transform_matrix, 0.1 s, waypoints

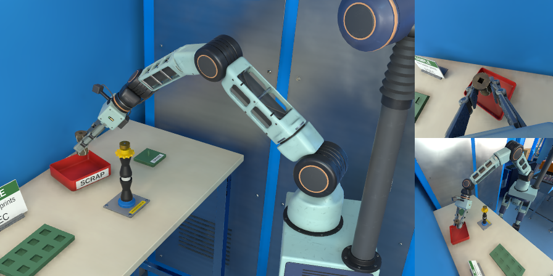R 733 -262 975, 66 9 -74, 14 -99 0, 30. Base. Camera 133 1187 1865, 13 -86 -49, -99 -17 4
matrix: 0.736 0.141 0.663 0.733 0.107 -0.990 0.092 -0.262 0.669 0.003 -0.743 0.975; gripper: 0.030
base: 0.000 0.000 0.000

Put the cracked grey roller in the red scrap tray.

matrix: 0.723 0.144 0.675 0.747 0.111 -0.989 0.092 -0.262 0.681 0.008 -0.732 0.946; gripper: 0.021
